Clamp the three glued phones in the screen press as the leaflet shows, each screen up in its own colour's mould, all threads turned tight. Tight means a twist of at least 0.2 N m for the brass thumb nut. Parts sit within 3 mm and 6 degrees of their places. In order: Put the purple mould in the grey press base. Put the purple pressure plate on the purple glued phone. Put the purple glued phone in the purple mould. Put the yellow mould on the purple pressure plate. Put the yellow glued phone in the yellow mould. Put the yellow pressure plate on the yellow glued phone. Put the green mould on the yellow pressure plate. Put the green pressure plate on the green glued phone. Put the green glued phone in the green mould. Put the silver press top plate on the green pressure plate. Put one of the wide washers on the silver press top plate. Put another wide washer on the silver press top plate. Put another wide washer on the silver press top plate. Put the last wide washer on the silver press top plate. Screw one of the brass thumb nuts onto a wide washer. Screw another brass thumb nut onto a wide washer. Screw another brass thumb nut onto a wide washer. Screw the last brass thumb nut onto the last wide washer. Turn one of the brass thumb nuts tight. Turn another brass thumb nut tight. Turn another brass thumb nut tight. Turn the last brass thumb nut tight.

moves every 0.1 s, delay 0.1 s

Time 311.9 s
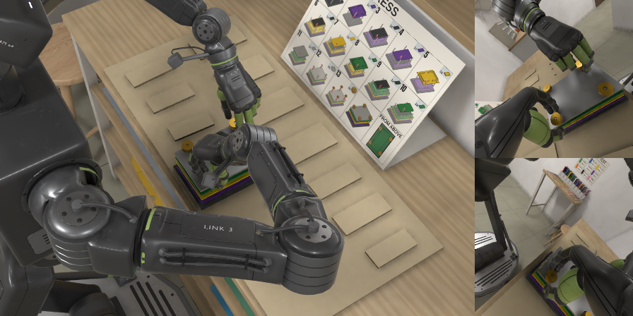C555 R485777434500600500423500563033t515523624i523570625m506571625r490540566l479539560e522704352 L496778471500600501441499581034t515478624i524429625m507429625r490460566l478461560e423703525

R499500500501474500500 L499499499500474500500e500481500
R499499500500476500500 L498498499499476500500e496499502
R499499500500476499500e501502513 L498499498499476500500e491517504
R499499500500476499500e500503511 L499500499500476499500e490528504
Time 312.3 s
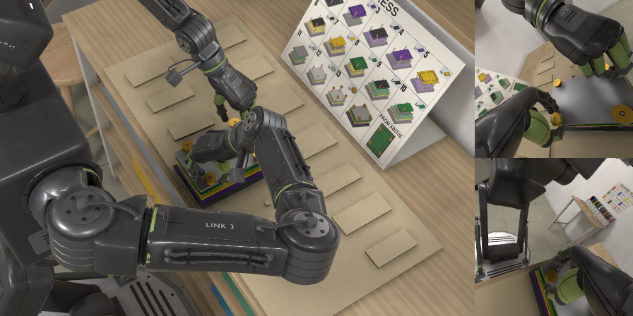C555 R485778434500600501404500528033t515523624i523570625m506571625r490540566l479539560e522711359 L496778470499600500415499553034t515478624i524429625m507429625r490460566l478461560e421697526

R499499500499471499500 L499500499501470499500e490542501
R500500501499458499500 L499499499501458500500e494556494
R500500501500458500500 L500499501500456499500
R499499500500476500500 L500498501500474499500e505523492
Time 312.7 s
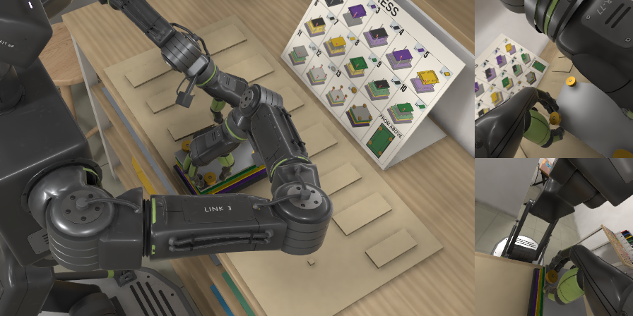C555 R485778435500600501403500476033t515523624i523570625m506571625r490540566l479539560e521712372 L495778470499600500400499503034t515478624i524429625m507429625r490460566l478461560e417715526

hold
hold
hold
hold
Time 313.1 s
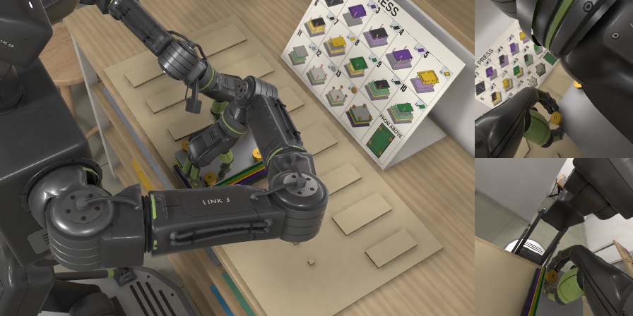C555 R485778435500600501407500464033t515523624i523570625m506571625r490540566l479539560e520712377 L496778470500600500401500489034t515478624i524429625m507429625r490460566l478461560e419720524

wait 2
R499499499499502500500t500505500i500496500m500496500 L500500499500503500500t500495500i500504500m500504500
R499499499499505500500 L500500499500505500500
R500499499500507500500t500505500i500496500m500496500 L500500500500507500500t500495500m500504500
R500499499500511500500t500504500i500496500m500496500e502498491 L500499499500510500500t500496500i500503500m500504500
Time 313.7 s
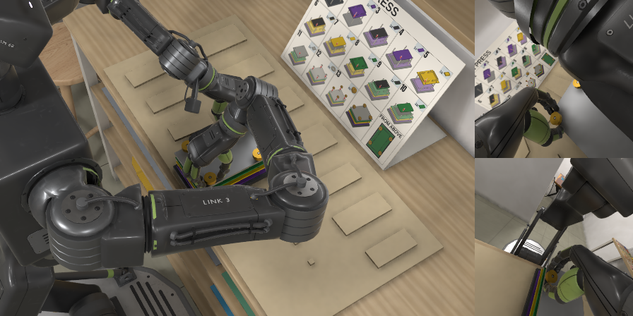C555 R485778435500600499406500467026t515526624i523567625m506568625r490540566l479539560e520712377 L496778470500600500400500493027t515474624i524432625m507432625r490460566l478461560e418720524

R499500499500521500500t500504500i500496500m500496500 L499499499500521500500t500496500i500503500m500504500e495485506
R499500499500532500500t500504500i500501500m501500500 L499499499500532500500t500501500i500503500m500504500
R500499499500536500500t501505498i500498499m500499499 L499499500500536500500i500504500m500499500e500476505
R499499498500534500500t502510497i499495498m500497498r500500497l500500497 L499499499500534500500t500494499i500502500m500501500e506474502
